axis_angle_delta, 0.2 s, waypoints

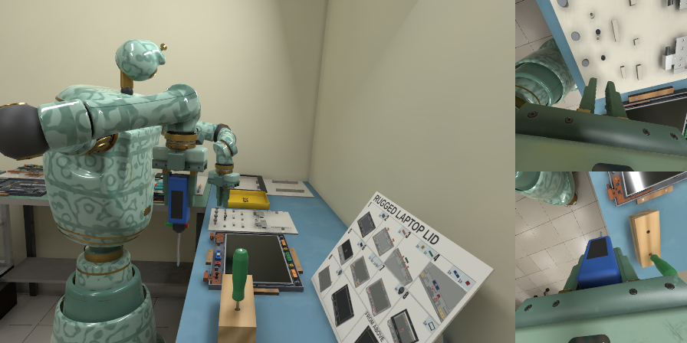R 363 -363 247, 0 0 -100, 100 1 0, 42. L 389 142 84, 0 1 -100, 93 -37 0, 16. Base. Camera 565 -1100 488, -4 98 -21, 100 6 7

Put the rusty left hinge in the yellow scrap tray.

right position: 0.0 0.0 0.1; rotation: 0.21 0.96 0.18 0.3; gripper: 3.2
left position: -0.4 -5.3 0.3; rotation: 0.00 0.00 1.00 9.6; gripper: 2.1
base: 0.0 0.0 0.0
